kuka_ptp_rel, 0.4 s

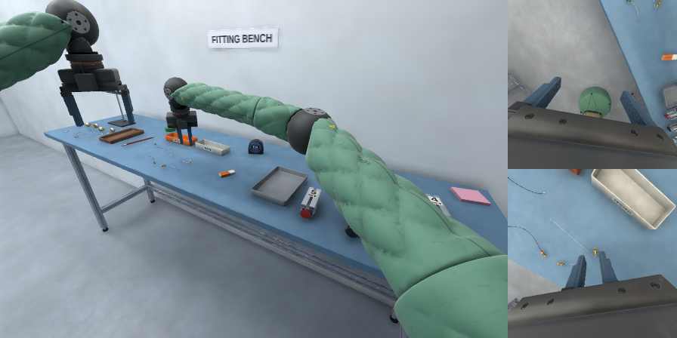R joints 97 9 -88 55 -95 88 -134, 1031 46 100, 21 0 -98, 0 -100 0, 24. L joints 99 41 -69 95 99 -116 57, 783 220 265, 0 0 -100, 0 -100 0, 110. Torso joints 453. Camera 153 -20 420, 85 -22 -48, -25 -97 1

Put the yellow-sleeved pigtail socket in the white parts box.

R: PTP_REL {A1 -1.93, A2 -0.87, A3 -1.21, A4 -2.52, A5 -1.25, A6 -1.57, A7 3.46}
R: GRIP(15.4)
